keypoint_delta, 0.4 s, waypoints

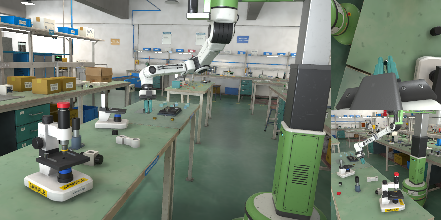R -87 303 1548, 10 94 -32, -96 1 -28, 13. Base. Camera 422, 1 19 98, 100 -5 0

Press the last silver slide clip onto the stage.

R460484521451499483474499509 B500500500
